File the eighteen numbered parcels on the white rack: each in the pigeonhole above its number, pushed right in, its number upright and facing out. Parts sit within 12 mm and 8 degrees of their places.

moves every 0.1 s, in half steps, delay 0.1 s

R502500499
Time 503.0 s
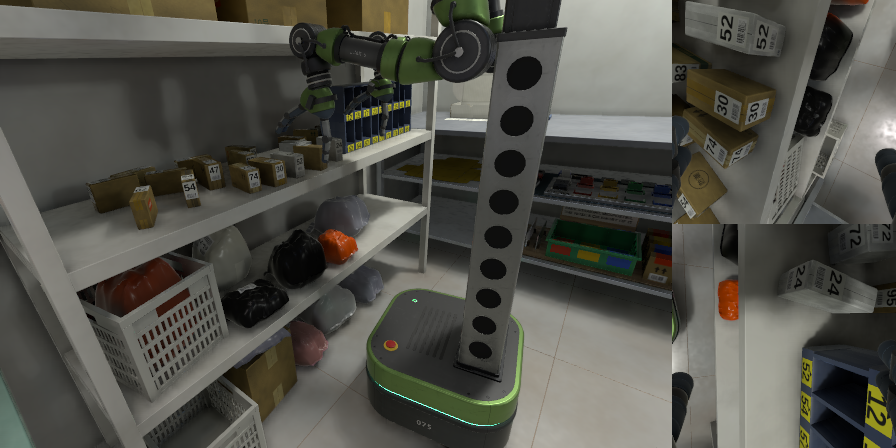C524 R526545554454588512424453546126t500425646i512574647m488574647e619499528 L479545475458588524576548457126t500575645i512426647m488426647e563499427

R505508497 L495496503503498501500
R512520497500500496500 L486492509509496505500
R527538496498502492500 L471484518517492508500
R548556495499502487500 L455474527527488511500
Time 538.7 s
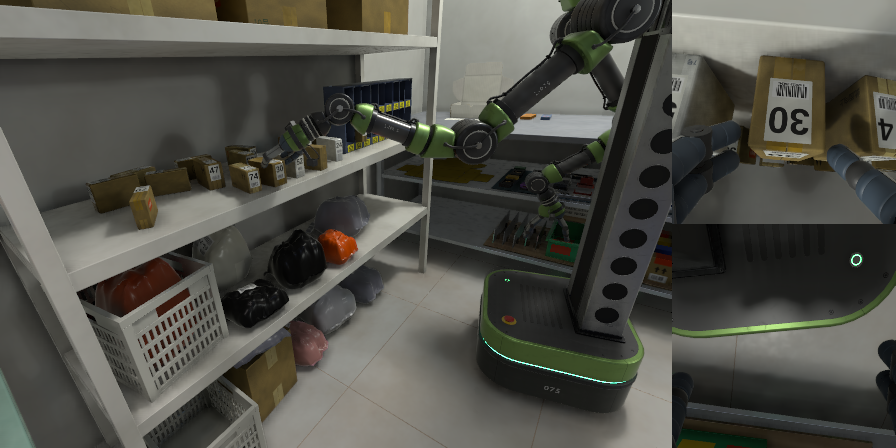C524 R709670560500600500408500540126t500425646i512574647m488574647e755558547 L457559486437559551437500422061t500539645i512462646m488461647e587549467

hold
hold
hold
Lt500496500i500504500m500504500
Lt500495500i500505500m500505500
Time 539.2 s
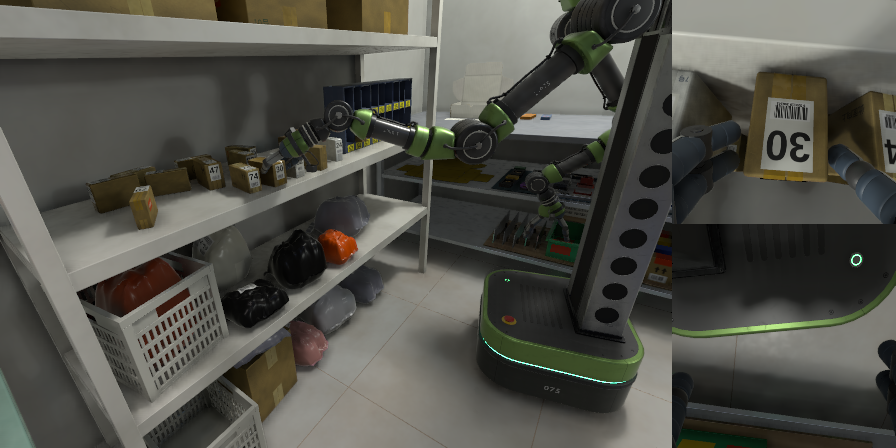C524 R709670560500600500408500540126t500425646i512574647m488574647e755558547 L456563487437559551437500422061t500539645i512462646m488461647e587549468

Lt500495500m500505500
Lt500495500i500505500m500505500
Lt500495500i500505500m500505500
Lt500495500i500505500m500505500
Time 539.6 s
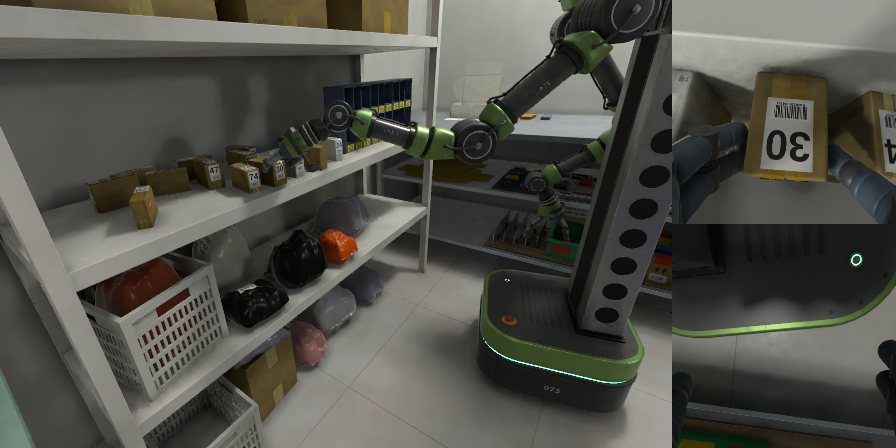C524 R709670560500600500408500540126t500425646i512574647m488574647e755558547 L456563487437559551437500422050t500534645i512467646m488466647e587549468

Lt500498500i500505500m500505500
Li500501500m500501500
Lt500494499i500503499m500504499
Lt500489497i500506498m500506498
Lt500487497i500509498m500509498
hold
Li500510498m500510498
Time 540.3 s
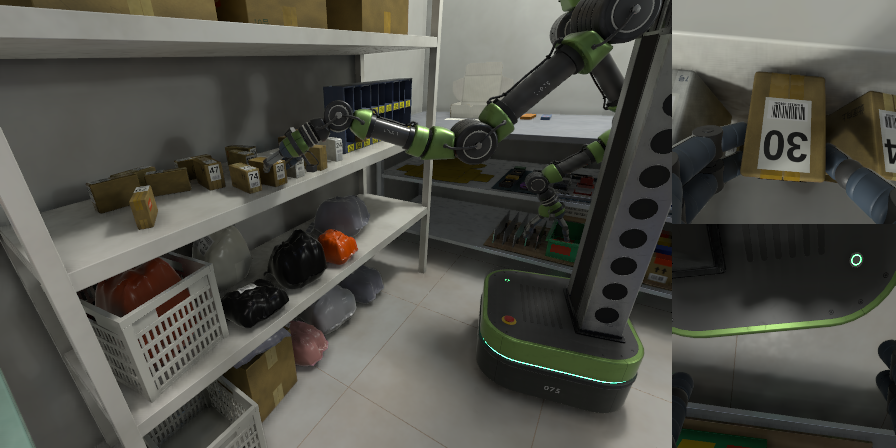C524 R709670560500600500408500540126t500425646i512574647m488574647e755558547 L456563487437559551437500422044t500531645i512469646m488469647e587549468

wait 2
L502480500
L504462499
L507442494
L514432491
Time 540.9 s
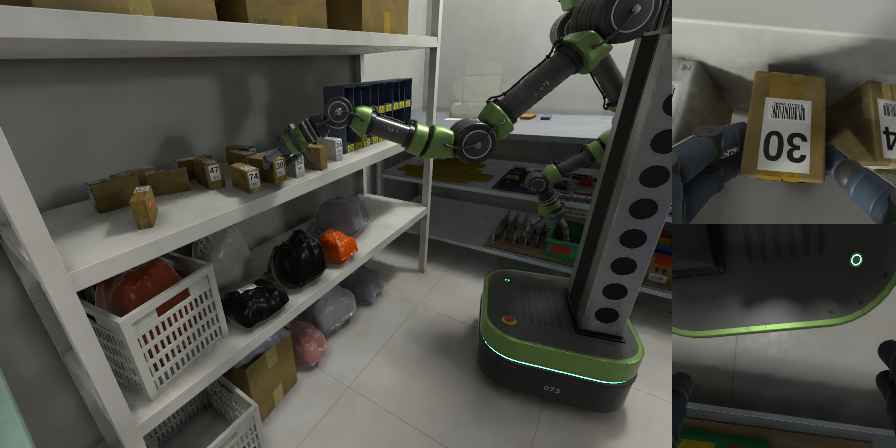C524 R709670560500600500408500540126t500425646i512574647m488574647e755558547 L456561487437559551437499422044t500531645i512469646m488469647e586549468

L525420491502500502500
L536410497503498504500
L549406510
L562406526501496504500
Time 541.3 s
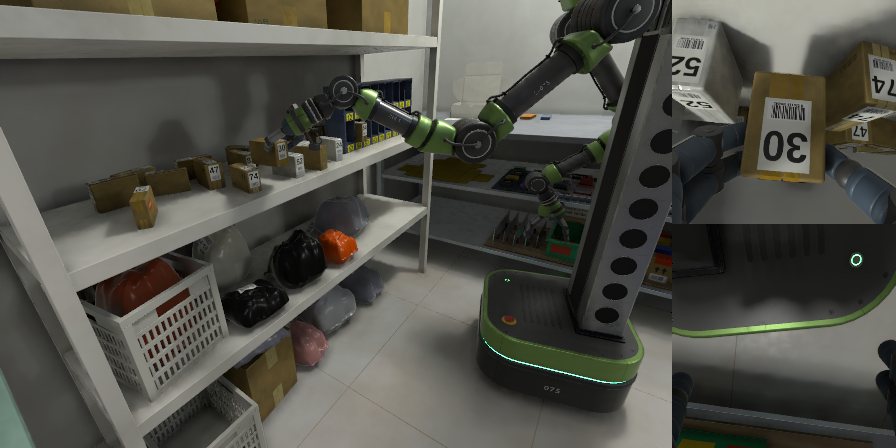C524 R709670560500600500408500540126t500425646i512574647m488574647e755558547 L460547485436558551437500422044t500531645i512469646m488469647e586549467

L575414548
L589426568500496502500
L601444588
L611456602500496498500
